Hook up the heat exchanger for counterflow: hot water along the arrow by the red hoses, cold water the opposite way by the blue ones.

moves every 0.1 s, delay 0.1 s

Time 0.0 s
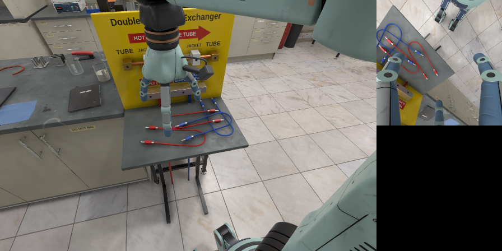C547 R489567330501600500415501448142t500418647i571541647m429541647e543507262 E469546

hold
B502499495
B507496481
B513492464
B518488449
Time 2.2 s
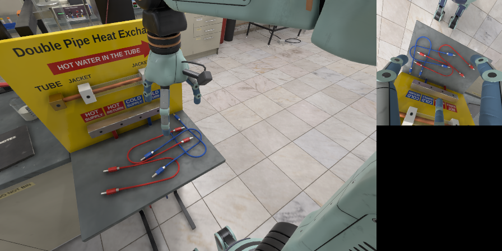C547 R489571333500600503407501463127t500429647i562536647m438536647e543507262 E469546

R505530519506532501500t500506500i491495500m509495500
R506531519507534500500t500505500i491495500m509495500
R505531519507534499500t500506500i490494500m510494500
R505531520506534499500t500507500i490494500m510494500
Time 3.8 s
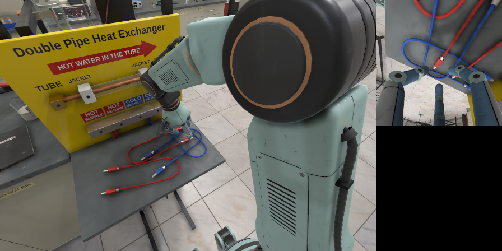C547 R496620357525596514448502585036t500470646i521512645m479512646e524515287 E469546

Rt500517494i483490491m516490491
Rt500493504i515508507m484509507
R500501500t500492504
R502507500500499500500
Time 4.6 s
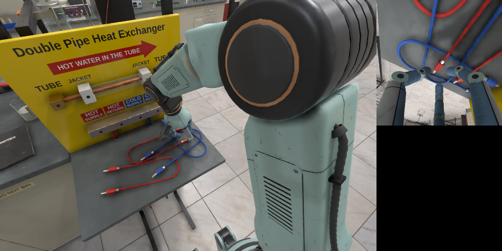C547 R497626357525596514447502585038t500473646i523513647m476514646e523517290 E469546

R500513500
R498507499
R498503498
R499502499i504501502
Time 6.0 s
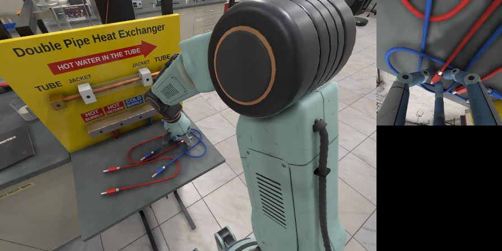C547 R496631356525596515446501584021t500480647i513510644m482510647e521518292 E469546

R501508501t500509496i495495497m511494494
Rt500527485i475483481m531482476
R501508501t500540470i462476459m542475453
Rt500542466i461474453m537475453
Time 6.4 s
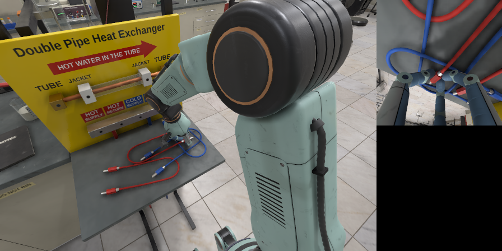C547 R496632356525596514446502584009t500482645i506508641m496508640e521518292 E469546

Ri465475456m533475457
Ri465475457m532475458
hold
hold
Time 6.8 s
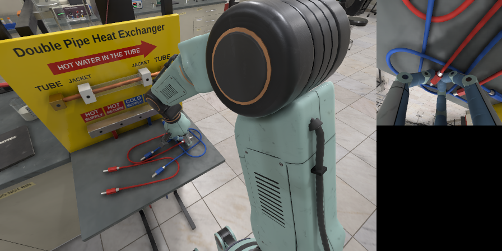C547 R496632356526596514446502584008t500483644i506508641m497508640e521518292 E469546

R500492502t500540468
R498477501
R491461495501498501500t500539470i466476461m531476462
R482454488501495501500t500535475i470478468m527478469
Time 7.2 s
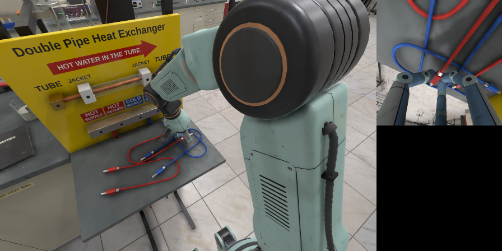C547 R495623355525596515445501584008t500483644i506508641m497508640e524516287 E469546

R471458483500491500500t500532479i472479473m525479474
R462464479499489499500t500536475i469477467m528477468
R457469476499488499500t500539470i466476460m531476461
R456472474499487500500t500541467i465475456m532475458
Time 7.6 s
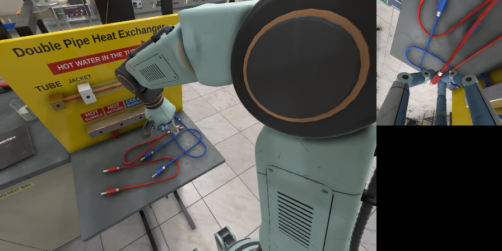C547 R482608348523596518435502576008t500483645i506508641m497508640e525513282 E469546

R456473474499487500500
R456473475499487500500t500540467i465475457
R455473475499487501500
R455473474499487501500
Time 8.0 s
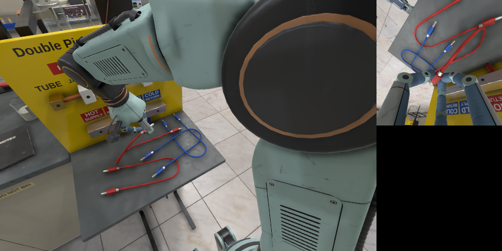C547 R460594336519596522420502559008t500483644i506508641m497508640e521513278 E469546

R456473474500487500500
R457473475500487500500
R456473475499487500500
R456475475499486500500
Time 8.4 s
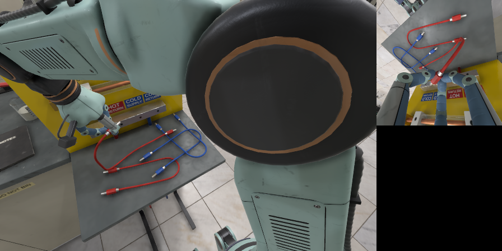C547 R441582324515596525410503543008t500483644i506508641m497508640e512516277 E469546

R460481477500480500500
R467491481500474500500
R485509491499469500500
R502525501499466500500
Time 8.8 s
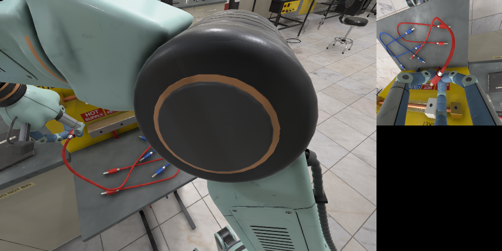C547 R427579317506596528400504507008t500483644i506508641m497508640e508518276 E469546

R514535508500466501500
R519539511500467501500
R518542514500468500500
R513544518500470500500
